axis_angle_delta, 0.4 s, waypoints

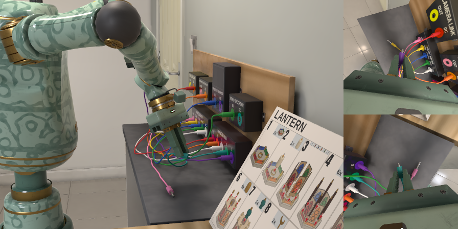R 434 -286 105, 33 -27 -90, -75 -66 -8, 13. L 412 223 225, 35 28 -89, 81 -57 13, 13. Base. Camera 230 -1344 442, 16 96 -21, 99 -17 0

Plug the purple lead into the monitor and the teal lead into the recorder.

right position: 0.8 -0.1 5.2; rotation: -0.06 0.08 1.00 15.9; gripper: 0.0
left position: 2.3 -11.6 0.0; rotation: -0.10 -0.06 -0.99 17.3; gripper: 0.0
